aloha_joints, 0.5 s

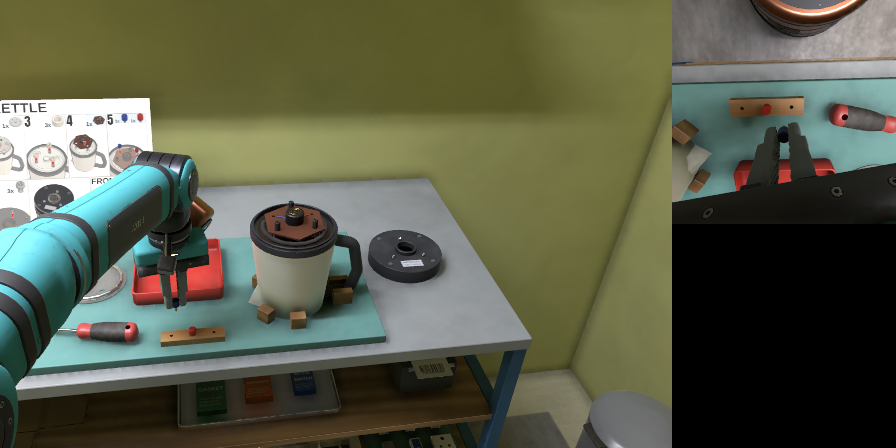R joints 41 -14 119 0 75 -29, 397 -289 106, 0 0 -100, 21 98 0, 11. Base. Camera -412 10 811, 67 -51 -54, -57 -82 7
[0.709, -0.243, 2.074, -0.002, 1.308, -0.500, 0.10, 0.000, 0.000, 0.000]

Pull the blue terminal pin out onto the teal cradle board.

[0.689, -0.245, 2.142, -0.003, 1.245, -0.458, 0.00, 0.000, 0.000, 0.000]
